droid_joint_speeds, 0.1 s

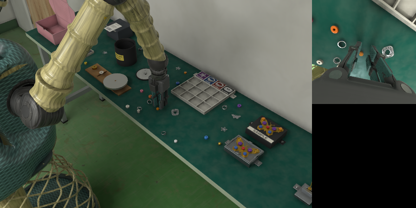R joints 153 20 -7 128 -35 -26 14, 559 -362 836, -1 -1 -100, 5 -100 1, 24. Torso joints 523. Camera -355 -1189 1923, 55 51 -66, 65 -76 -5

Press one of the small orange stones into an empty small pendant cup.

[-0.02, 0.00, 0.00, -0.01, 0.00, 0.01, 0.00, 0.78, -0.001]
